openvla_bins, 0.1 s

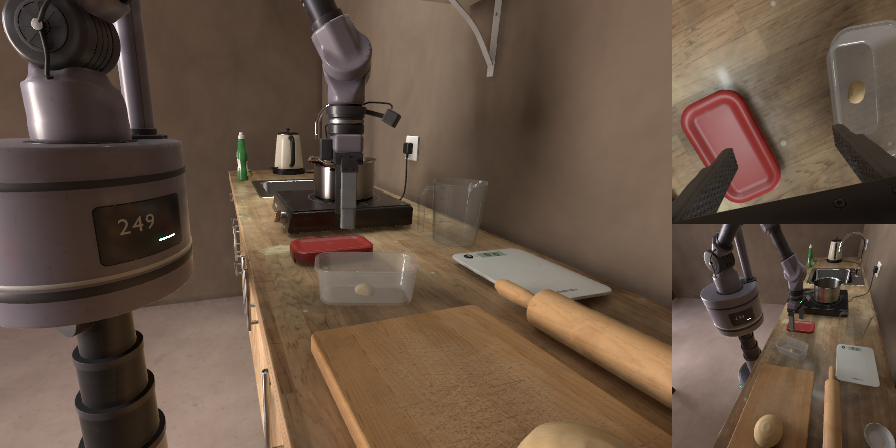R 16 -18 678, -1 97 25, 8 25 -96, 102. Camera 1181, 1 -96 -26

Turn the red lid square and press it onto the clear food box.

124 125 143 128 115 125 255
